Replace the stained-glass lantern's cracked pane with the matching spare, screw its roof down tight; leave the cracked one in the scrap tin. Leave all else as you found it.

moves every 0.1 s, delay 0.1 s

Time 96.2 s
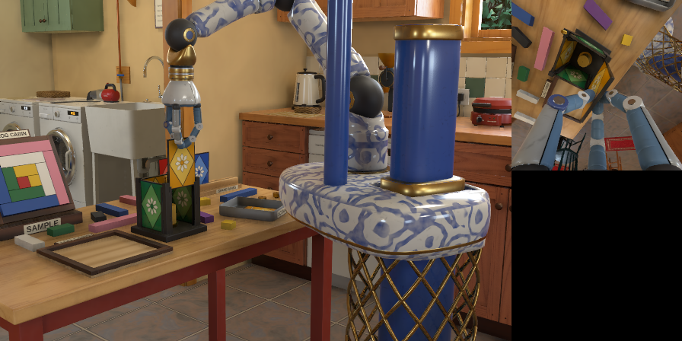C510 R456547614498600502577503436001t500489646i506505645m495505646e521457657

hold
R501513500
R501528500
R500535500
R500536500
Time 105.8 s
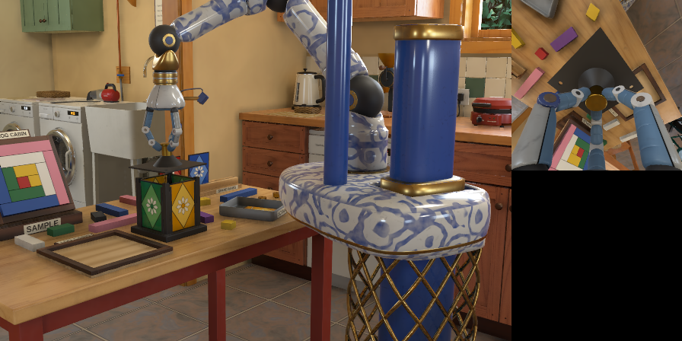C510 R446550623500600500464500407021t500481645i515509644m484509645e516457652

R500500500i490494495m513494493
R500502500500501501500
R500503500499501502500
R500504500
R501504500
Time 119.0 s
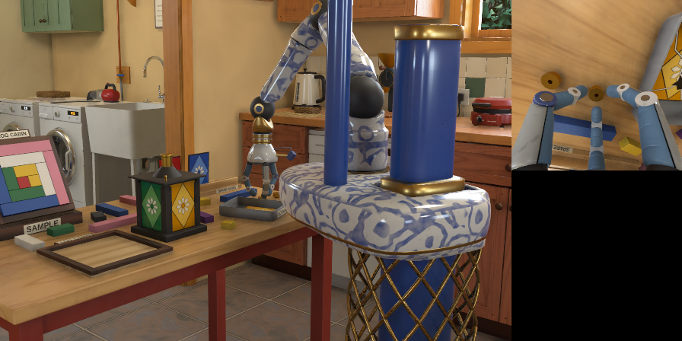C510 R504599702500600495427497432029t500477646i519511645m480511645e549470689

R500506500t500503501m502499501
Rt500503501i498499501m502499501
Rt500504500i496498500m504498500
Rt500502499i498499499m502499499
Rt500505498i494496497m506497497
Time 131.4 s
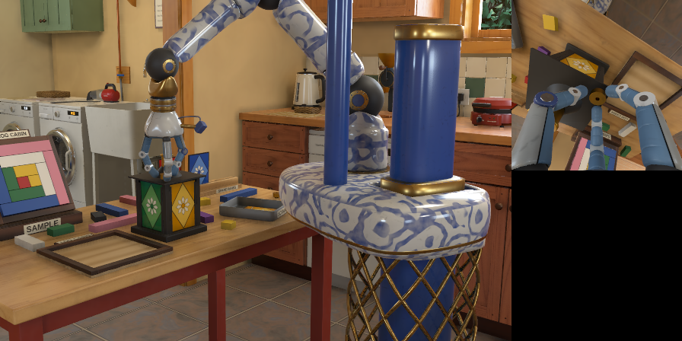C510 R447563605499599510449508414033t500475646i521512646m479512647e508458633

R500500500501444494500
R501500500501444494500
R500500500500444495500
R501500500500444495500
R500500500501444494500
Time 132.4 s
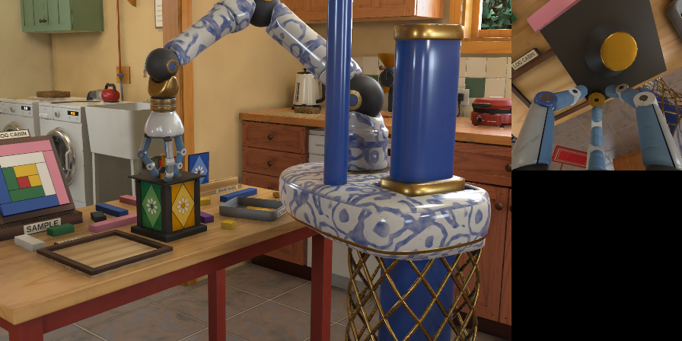C510 R448563605499599511600500506033t500475646i521512646m479512647e503468650

R500502500500444494500t500503499i496498499m504497498e493518517
R500501500500448495500t500501500i499500500m502499500
R500501500500467497500t500504500i497498500m504498500
R500500500500487499500i497498501
Rt500504500m504498500
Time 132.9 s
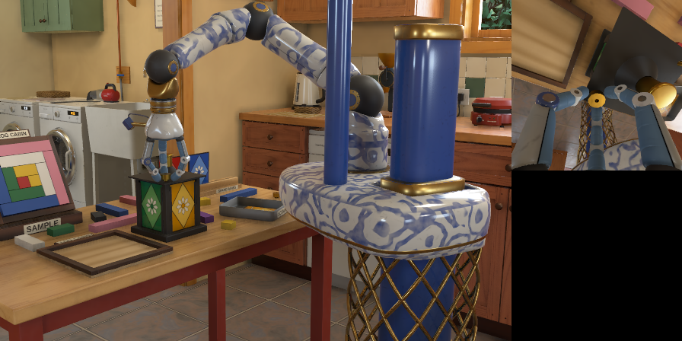C510 R447564605499599510569493572025t500480646i518510646m482510646e500475656

Rt500501500i498499499m503498499
Rt500504498i495497497m507496497
Rt500506497i493496496m508495496
R500500500500504500500
R500500500500524502500t500506498i493496497m509495496
R501499500500544504500
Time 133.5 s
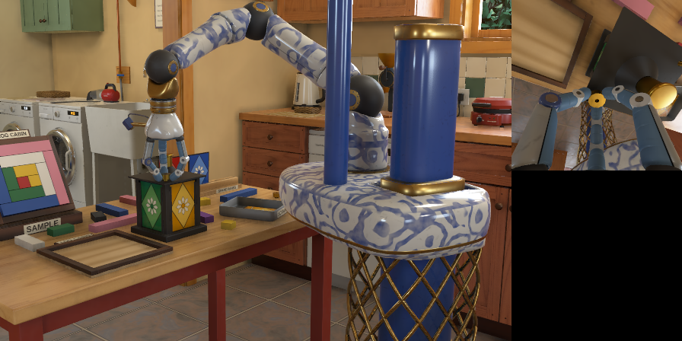C510 R447564605499599510580494560021t500482646i516509646m484509646e501473654

R501499500500553505500t500506498i492496497e505488490
R500500501500554506500t500508497i490496496m509494496
R500500501500555506500t500509496i489495495m510494495
R500499501500555506500i489495495m511493494
R500500501499554505500t500509496
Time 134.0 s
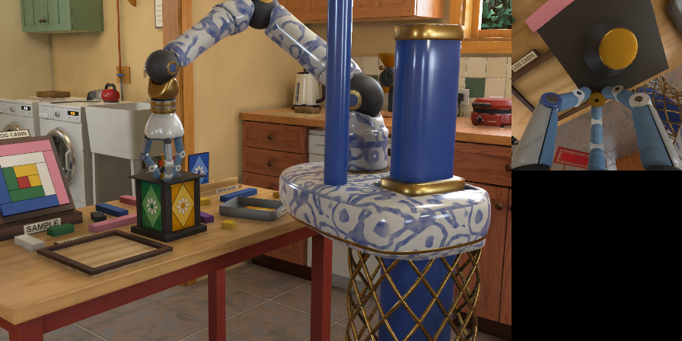C510 R447564605499599511593505463020t500482646i516508646m484509646e503467647

R500500501499555506500
R500499500500555506500
R500499501500554505500
R500500501500555505500
R500500501500554506500e504493488
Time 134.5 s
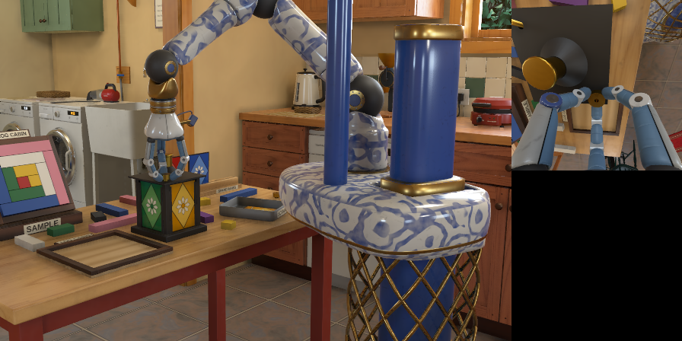C510 R447564605500599510512510401020t500482646i516508646m485509646e506461639

R500499501500554506500
R500500501499554506500
R500500500499555506500
R500499501500555505500
R500500501500554505500
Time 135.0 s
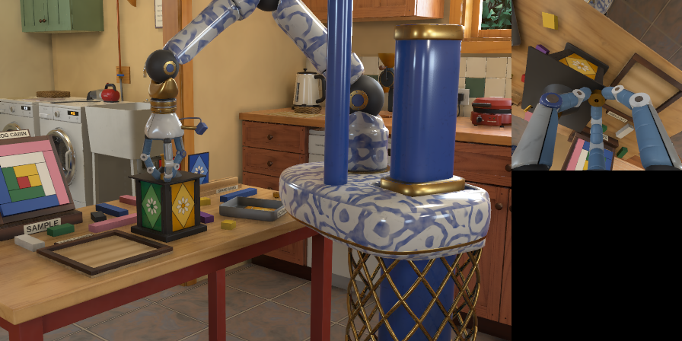C510 R448564605500600510420506440020t500482646i516508646m485509646e508458631

R500500501500554506500
R499500501500554506500
R499500501500555506500
R499500501500554506500
R499500501500554506500
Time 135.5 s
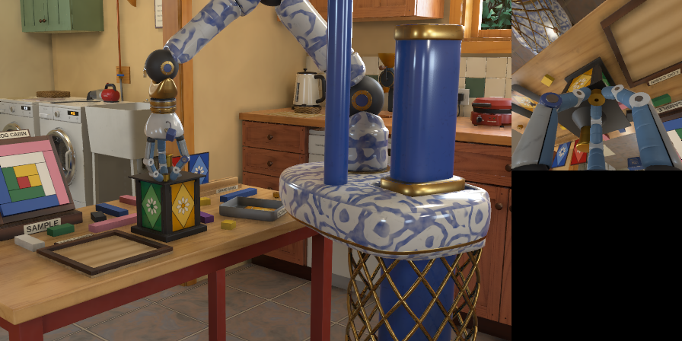C510 R448564605499599510413494549020t500481646i516507646m485507646e510455623

R499500501500554506500i488497496m510495495
R499500501500554506500
R499500502499555506500
R499500502499555506500i489496495m512496495
R499500502500555506500
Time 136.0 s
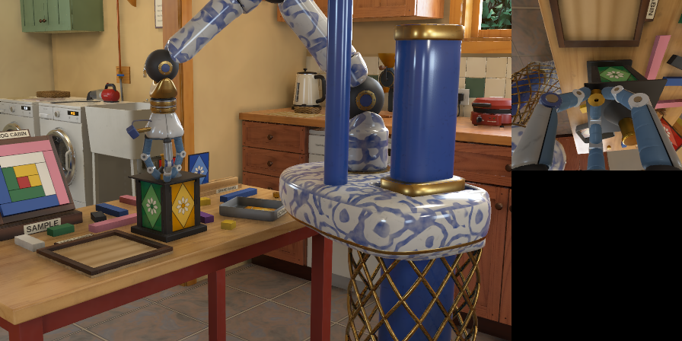C510 R448564605499600509488491599020t500481646i515508646m484507646e512454616

R499500502501555506500
R499500502500554506500
R499500502500554506500
R499500503500554506500
R500500503500551505500t500510496i491495495m513497494
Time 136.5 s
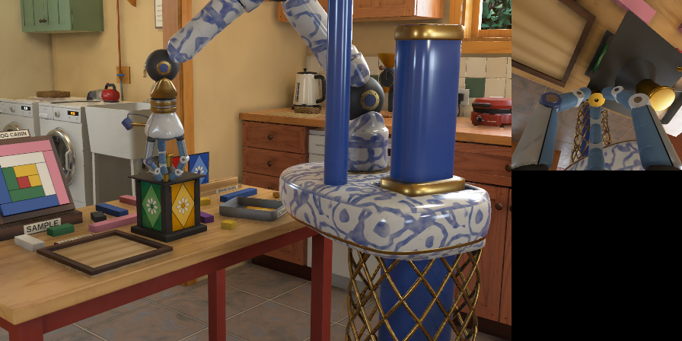C510 R448564605499600510581495559020t500482646i515509646m483507646e514454608

R500500503500531503500
hold
hold
R500500503501500500500
hold
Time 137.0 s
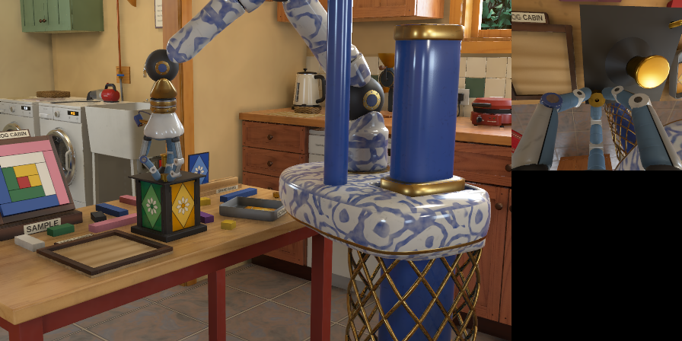C510 R448564605499600510594497534020t500482646i515509646m484508646e514455606

Ri491493495
R500500501500500500500
hold
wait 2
R500500500500500500500
Ri490493494m513497495
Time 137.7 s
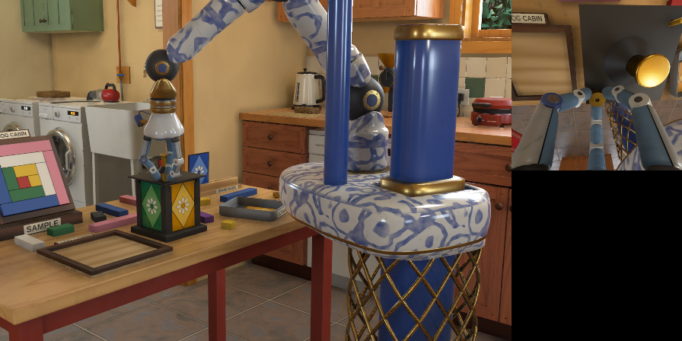C510 R448564604499600510594498533020t500483646i516509647m484509646e514455606

hold
hold
R500500500500500500500
hold
hold
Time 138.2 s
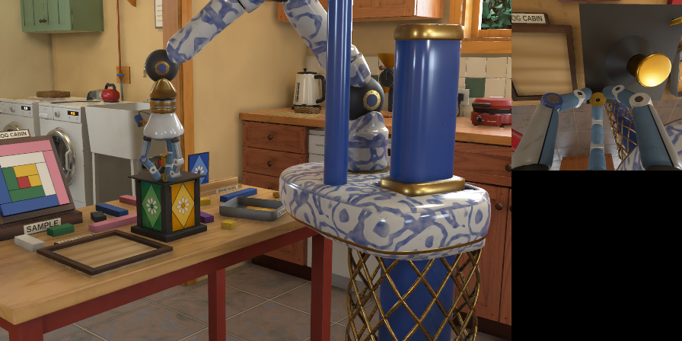C510 R448564604499600509595498533020t500483646i517509647m486510646e514455606

Rt500508496i487493494m511495496
hold
R500500501500499500500t500504498i493496497m506497498
R500500503501497500500t500501500i499500500m501500500
R500500504501492500500t500499500i501500500m500501500e501500496
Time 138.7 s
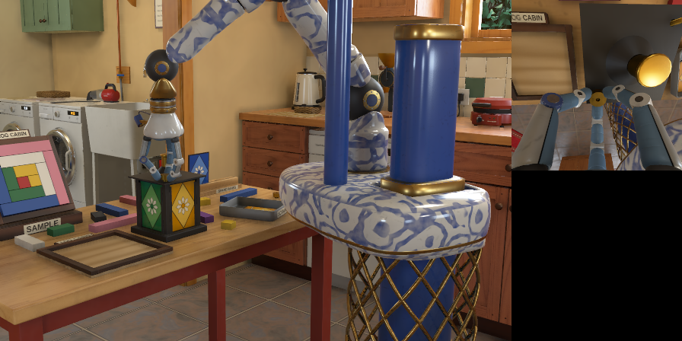C510 R448564604499600510594497535021t500482646i517509647m484510646e514455606

R500500504501483499500t500499500i502501500m500501499e501500497
R500500502501471497500t500498500i503501500m500502499
R501499499501458495500t500498500i503502500m500502499
R501498498501449494500t500497499i503502500m499501499
R501498498500446494500
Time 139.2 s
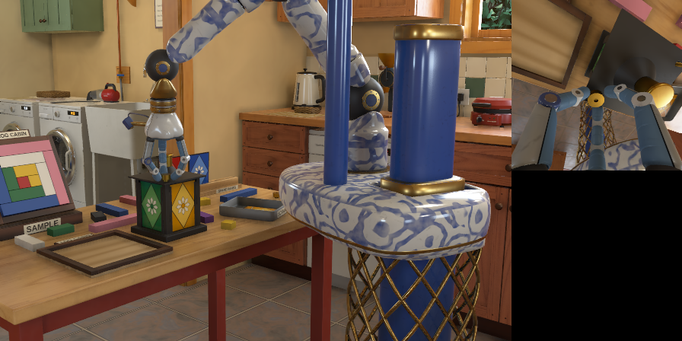C510 R448564605499599511555491583028t500479646i520511647m482512646e514454609

R500499499500445494500
R500499501501446495500t500499501m498500501
R500499500501446495500t500499501
R500500500500446494500t500499501m498500501
R500500500500445494500t500499500
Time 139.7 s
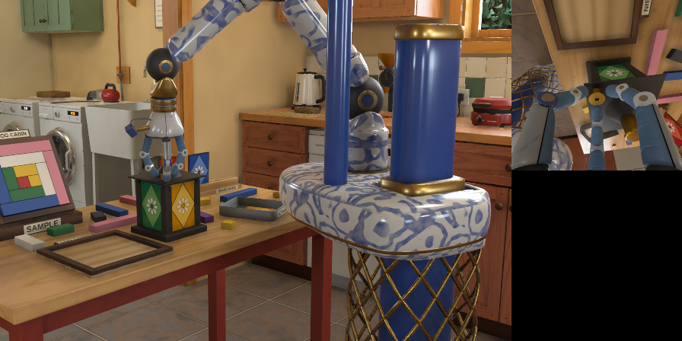C510 R448563605499599511454490588032t500476647i521512647m480512646e513454616

R500500500500446494500
R500500500501446494500
R500500501501446494500
R501500501501446494500
R501500500500446494500
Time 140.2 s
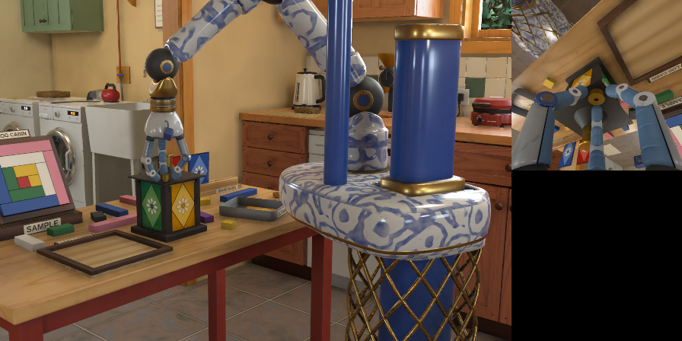C510 R448563605499599511400498505033t500476646i521512647m479512647e511455623

R500500500500446494500
R499500500500446494500
R500500500501446494500
R500500500501446495500
R500500500500447495500
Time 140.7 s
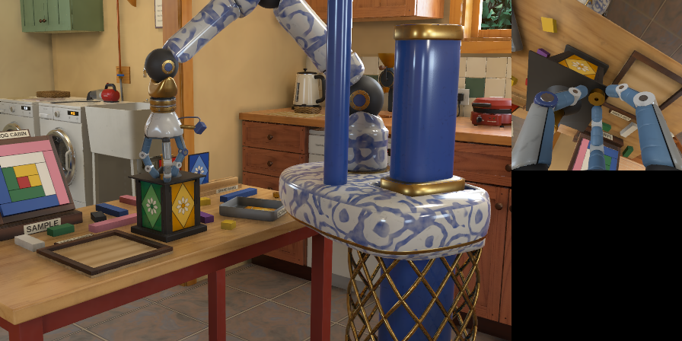C510 R447563605499599511446508417033t500476646i521512647m479512647e509457630

R501500500500446494500
R500500500501446494500
R500500500501445495500
R500500500500447495500
R501500500500446494500
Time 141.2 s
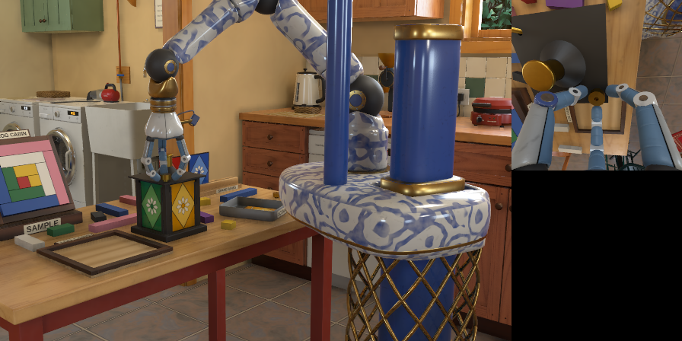C510 R447563605499599510546510412033t500476646i521512647m479512647e507460638

R501500500501446494500
R500500500501446495500
R500500500500447495500
R500501500500445494500
R500502500501445494500t500501499i497499499m502499499
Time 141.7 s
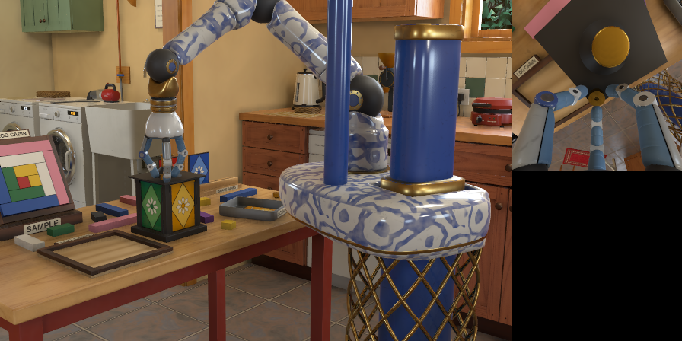C510 R447563605499599510600501495033t500476646i521512647m479512647e504466646

R500502500501446495500t500505498i493496497m506496497
R500501500500456496500t500504500i496498500m503498500
R501500500500477497500i497499501m502499501
R500500500500492499500t500502501i503502501m497502501
Rt500499501i499500500m501500500
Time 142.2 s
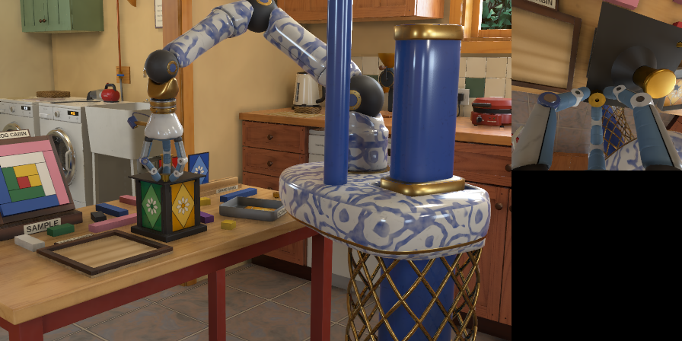C510 R447564605499599510583495555025t500480646i518510647m482510646e502470651

Rt500502499i495497498m505497498
Rt500507497i489493495m511494496
Rt500509496i487492494m512493494
hold
R500499500500513501500
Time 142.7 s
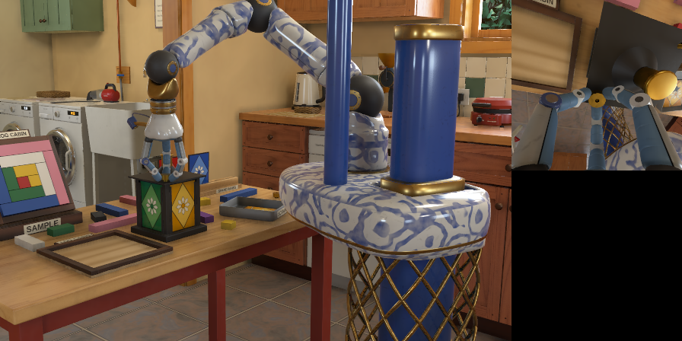C510 R447564605499599510583495555020t500482645i516509646m484509646e502470651

R500499500500536504500e503493493
R500499500500552506500i489494494
R500499500499556506500i488494494
R500499500499556506500
R500499500500555505500
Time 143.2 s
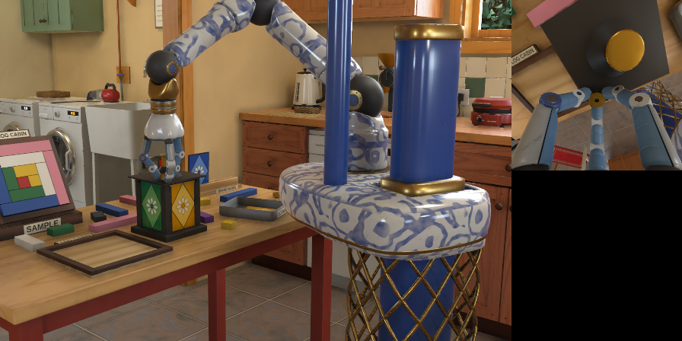C510 R448564605499599510591505459020t500482646i516508646m484509645e504465645

R500499500500556505500
R500499500499557506500
R500499500499557506500
R500499500500557506500i488496495
R500499500500556506500
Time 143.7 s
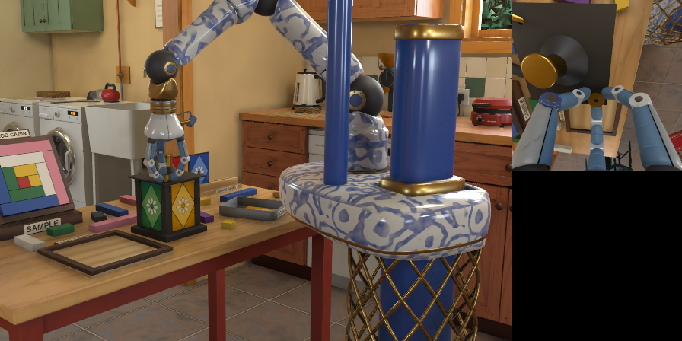C510 R448564605499599510516510402020t500482646i516508646m484509645e507460636

R500499500500556506500
R500499500500557506500i489496495m509493495
R500499500500557506500
R500499500499556506500
R500499501499556506500
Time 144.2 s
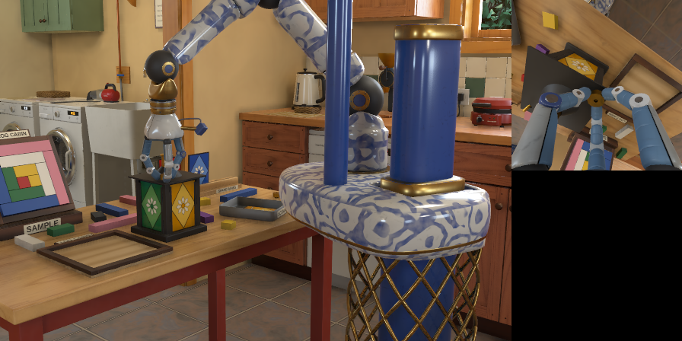C510 R447564605499599510420505440020t500481646i514509645m484509645e509456627

R501499501500556506500
R501499500500556506500i491494496
R501499500500556506500
R501499500499556506500
R501499500499556506500
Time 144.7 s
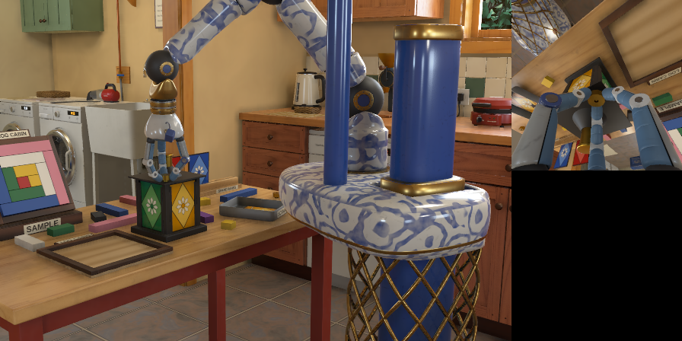C510 R448564605499600510414494551020t500482645i515509646m484510646e511455619

R501499500500556506500
R500499500500556506500
R500499500500557506500i490494495m509491495
R501499500499556506500
R501499499499555506500
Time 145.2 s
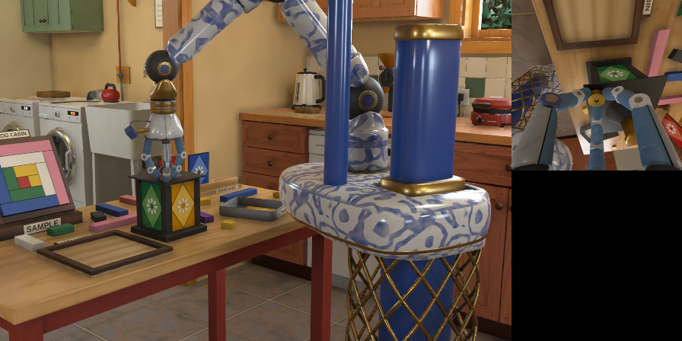C510 R448564605499600510495490599020t500482645i515509646m484509646e513454612

R501499499500557506500
R500499499500557506500
R500499499500556506500
R500499500500555506500
R500499500500543505500
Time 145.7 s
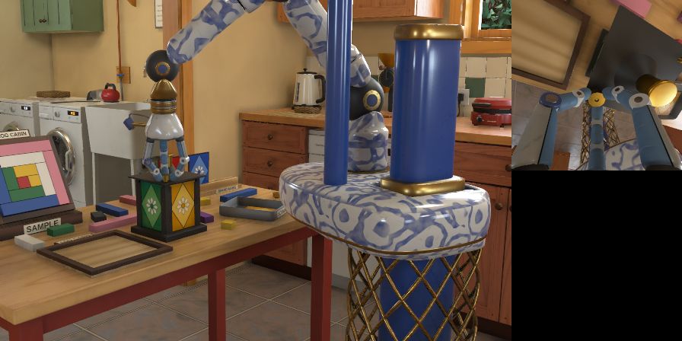C510 R448564605499599510590496544020t500482646i515509646m485510646e514455604

R500499500500520503500e502501490
R499499500500505501500
hold
Ri489494494m507490495
R499499500500499500500t500504498i494497497m503495498
R499499500500498500500t500501500i500500501m501500500
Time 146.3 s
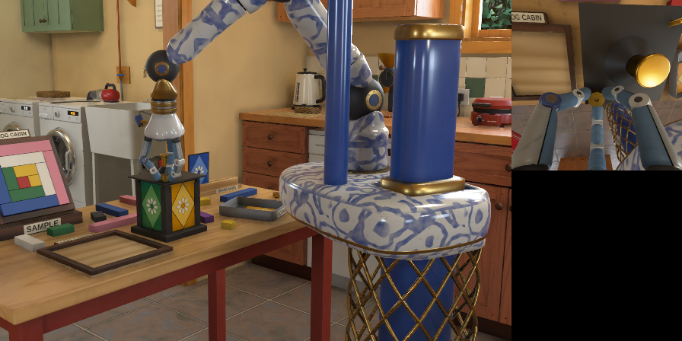C510 R448564605499599510594497534020t500482646i515509646m485510645e515455602

R500499500501492499500t500499500i501500500m499500500e501501495
R500499500501483498500t500498500i501500500m499500500
R500500500500470497500t500498499i502501499m498501499
R500500500500455495500t500497500i502501499
R500500500501446494500t500498500m498501500
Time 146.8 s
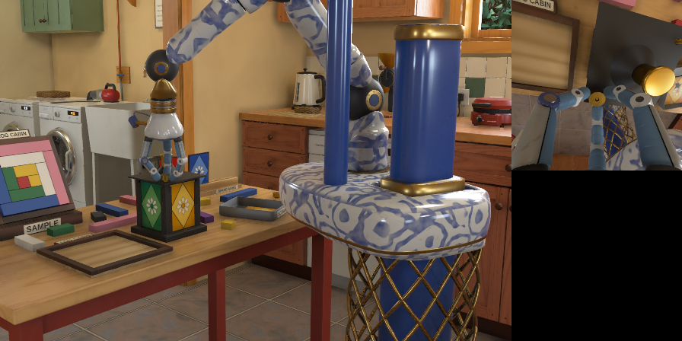C510 R448564605499599510568493573026t500479645i518511646m483511645e515455604

R500499500501445494500t500498501i503501500m498501501
R500499501499444495500m497501501
R500501501496445495500t500498501
R501502501494443495500i501501500
R500501501493443497500
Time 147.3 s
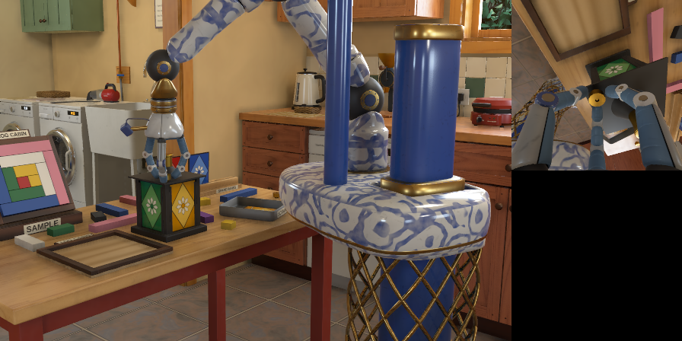C510 R448564605499600506478494597031t500476647i521512646m480512646e513454614

R500500501495456499500t500502499i498499499m501498499
R500500501498479499500t500507497i492495497m507495497
R500500500499494499500t500505500i496498500m503498500
Rt500508501i494496501m506497501
R500500501500500500500t500497501i502501501m498501501
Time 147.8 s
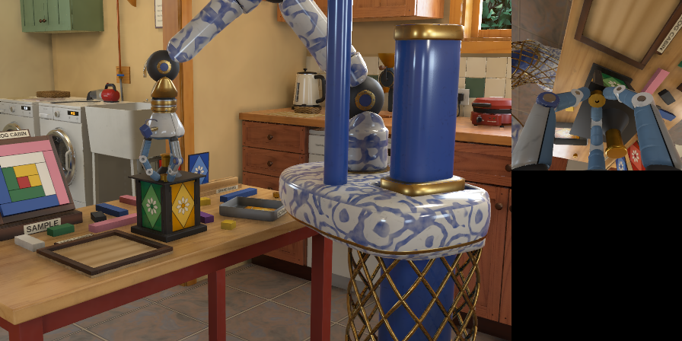C510 R448565605500600500432500574023t500481646i517510646m483510645e512454619

Rt500503497i494497496m506496496
Rt500509494i486493491m513492492
Rt500513493i482490489m517491490
Ri484491491
R501499500500505500500
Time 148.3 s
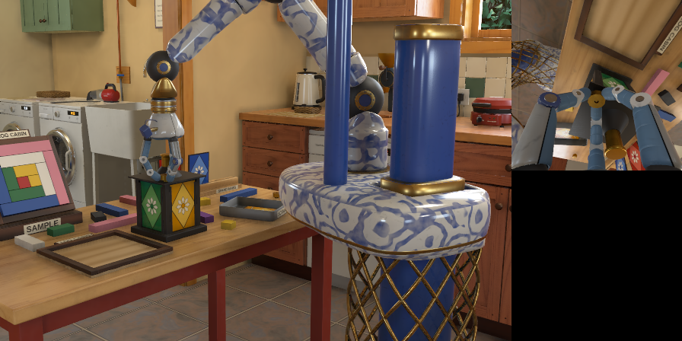C510 R448565605500600500432500574019t500482645i515508644m484508645e512454619

R501499500500514500500t500511495i485492492
R501499500500520500500
R500498500500522501500i483494491m514490492
R500499500500522501500
R500499500500522500500i482496491m513488492
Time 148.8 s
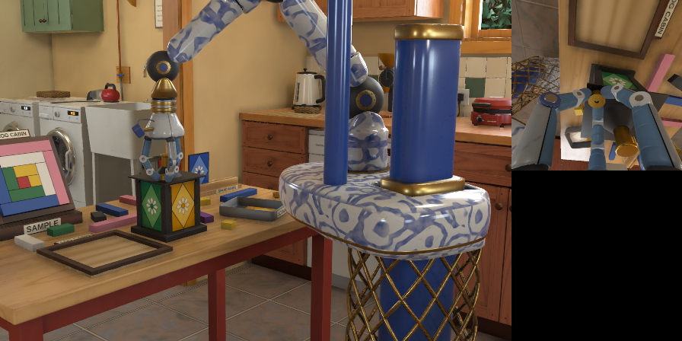C510 R448565605500600500458500591019t500482644i517506645m486510644e512454616

R500499500500522500500
R501499500500522500500
R501499500500522500500i481497491m513487491
R501499500500522500500
R501499500500519500500i480499491m512485491
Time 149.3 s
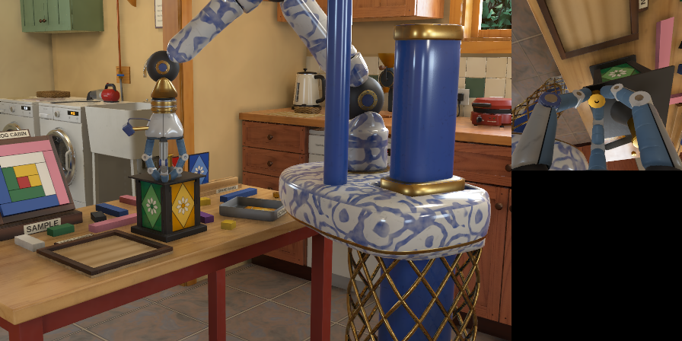C510 R448565605500600500499500600019t500483644i517505645m487511645e513454613

R501499500500513500500
R501499500500509500500i479500491m511484491
R501499500500508500500
R501499500500508500500i479501491m510483491
R500499499500508501500i483495491
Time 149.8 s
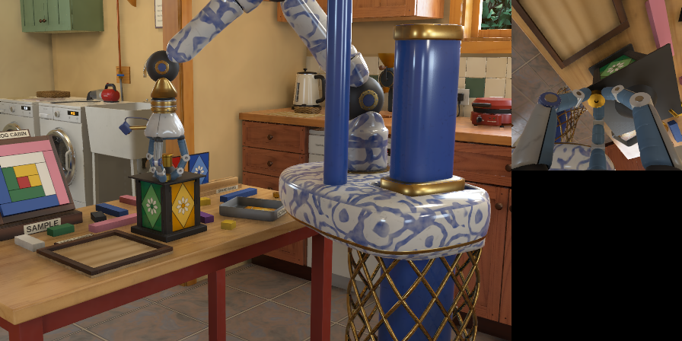C510 R448565605500600500521500598019t500482645i513511645m488511644e513454612

R500499499500507500500i485493491m508483491
R500499499500507500500
R500499499500508500500
R500499499500508500500i485492492m508482492
R500500500500499500500
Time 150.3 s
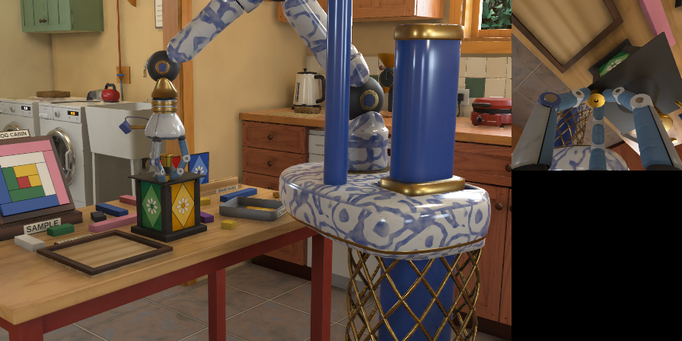C510 R448565605500600500534500594019t500481645i514510644m488511644e513454611

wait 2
Rt500513494i486492492m507482492
hold
Rt500510496i489494495m508489494
Rt500503498i496498498m502495498
Rt500499500i500501500m499500500
Rt500499500i501501500m499500500
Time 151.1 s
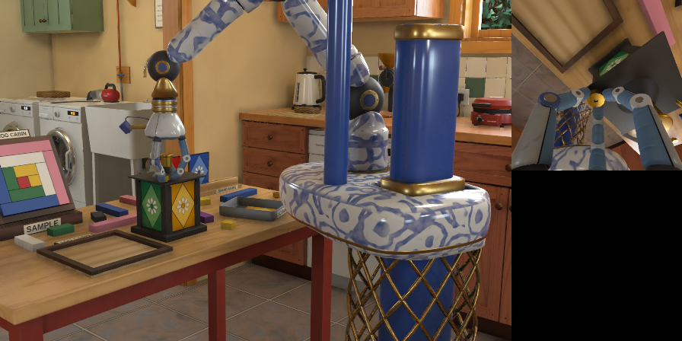C510 R448565605500600500532500595020t500480645i514510645m487511644e513454611

Rt500498500i501501500m498500500
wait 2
Ri501500499
R500497500500499500500m499500500
R500485500500498500500
R501471502500495500500
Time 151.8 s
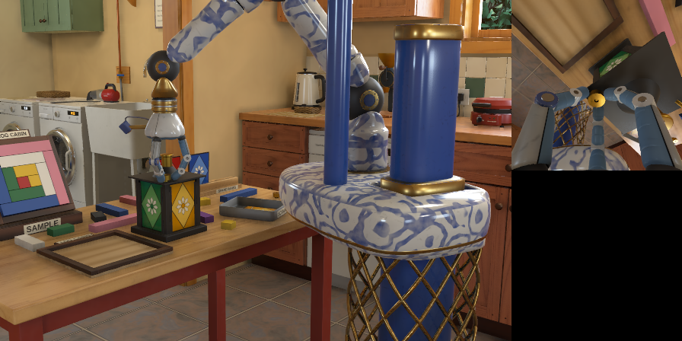C510 R448564605500600500531500595025t500478645i516511644m484512645e514453612

R505459508500488500500t500499500i501501501m498500500
R510453515501482500500t500498501i503501502m496501501
R518459527501479499500t500497501i504501502m496501501
R525472539501478499500i504501501m496501501
R529487546501478499500m497500501
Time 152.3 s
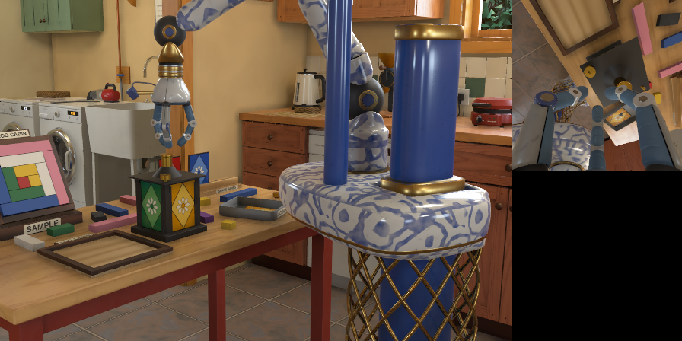C510 R455541617499600501498499600032t500476646i520512646m480513646e529444619

R531498548501477499500
R531506549501477499500
R531511549501478499500
R530515548501478499500
R529518546502478499500
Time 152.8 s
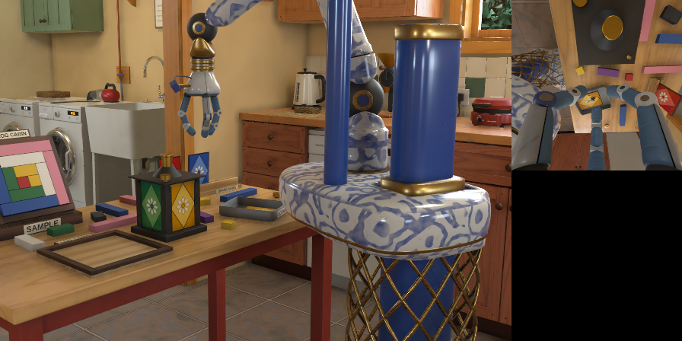C510 R471545644499600501456498590034t500475646i521513646m478512646e540440627

R530520546502478499500
R530521546501478499500
R528522545501477498500
R528524545502477498500
R528525544502478499500
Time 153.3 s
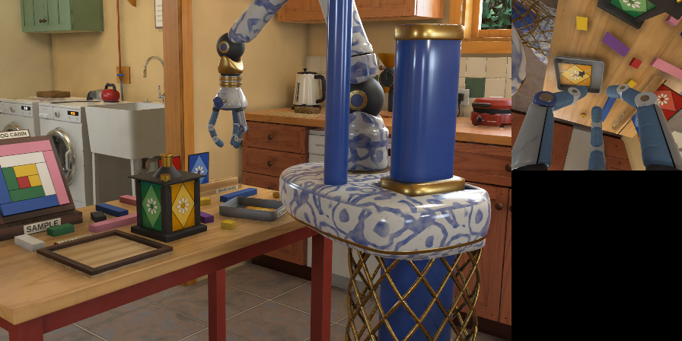C510 R485556667500600502425498566034t500475646i521513646m478512646e539441635

R528525543502478499500
R528526543501478499500
R528527544501477499500
R527528543502477499500
R527528542502477499500
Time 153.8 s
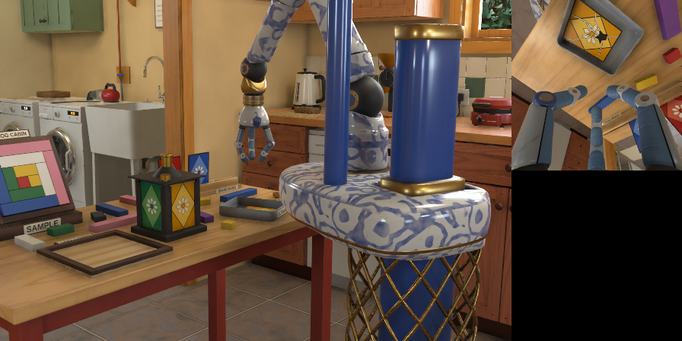C510 R500571692499600503404498529034t500475646i521513646m478512646e534447651

R526528542502478499500
R525529541502479499500e500520538
R522525535501481498500
R517520527501485499500
R509511515501491500500
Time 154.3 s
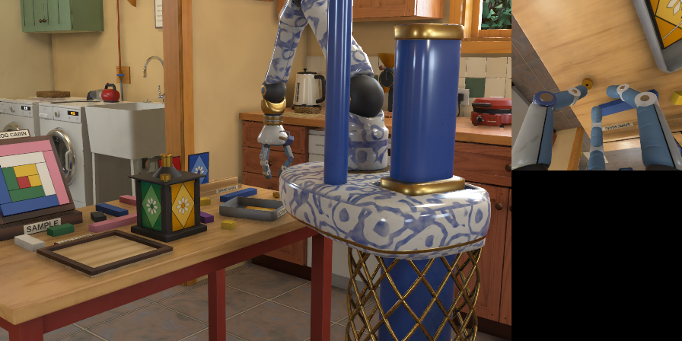C510 R514586714500600504400500491034t500475646i521513646m478512646e536457671

R502503505
hold
hold
hold
hold
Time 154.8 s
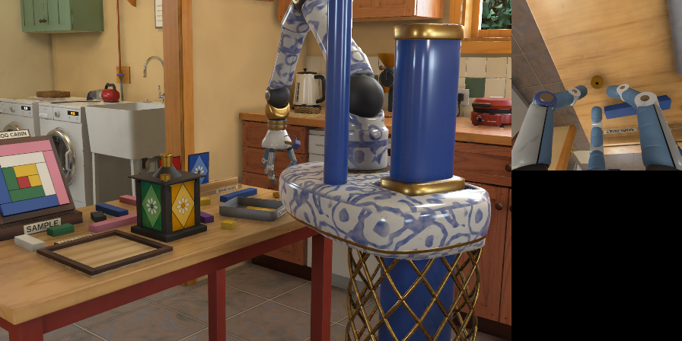C510 R515588716499600505401500486034t500475646i521513646m478512646e536458672

hold
R501510500
R502520499
R501522500
R501520499t500502500i499499500m502499500
R501516499t500504500i497498500m504498500
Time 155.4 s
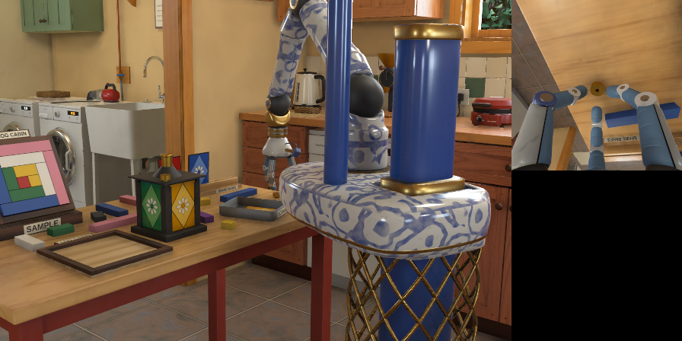C510 R515596716499600505401500486034t500475646i521513646m478512646e534463677

R500512500
R500506500t500504500i497498500m504498500
Rt500504500i497498500m504498500
Ri497498500
R500500500t500501500i498498499m503498499
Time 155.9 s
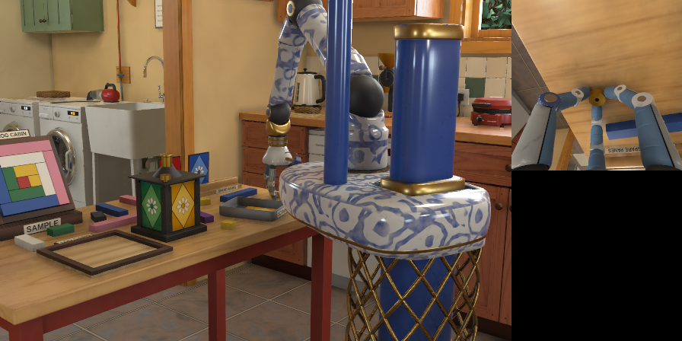C510 R515600716499600505401500486023t500481646i518511646m483510647e533465679

Rt500504498i494496497m506496497
Rt500506497i492495496m508495496
R500498499500499500500t500507497i491495496m509495496
R497486497500493499500
R492473493500485499500
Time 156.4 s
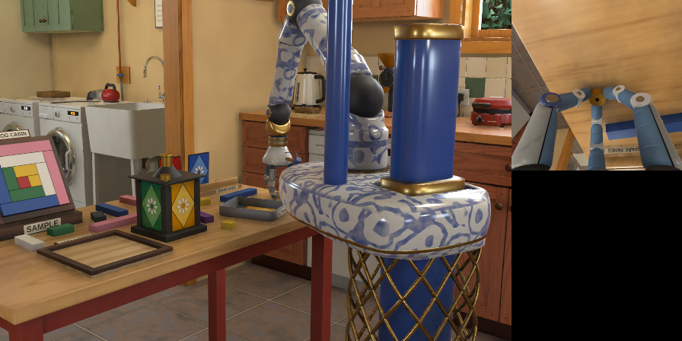C510 R515599715499600505401500484020t500482646i517509646m485509646e533464677

R482467482499472499500i491495496
R473467472499462498500t500507497i490495495m509495495
R467469466499458498500t500508497i489494495m510494495
R464472464498457498500m511494495
R463474463498456498500
